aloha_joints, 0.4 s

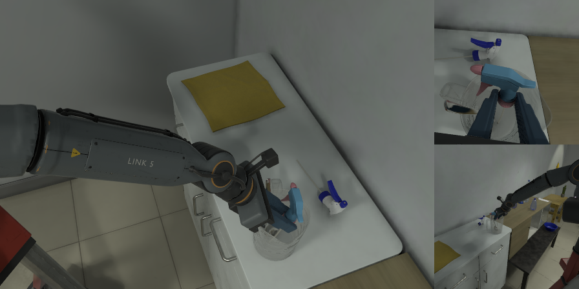R joints -47 16 111 -34 19 40, 566 457 121, 54 31 -79, 56 -82 6, 30. Torso joints 548. Camera 594 41 869, -27 56 -78, 90 43 0
[-0.813, 0.276, 1.944, -0.588, 0.327, 0.695, 0.23, 0.548]

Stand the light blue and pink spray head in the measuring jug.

[-0.811, 0.278, 1.947, -0.584, 0.319, 0.695, 0.32, 0.548]
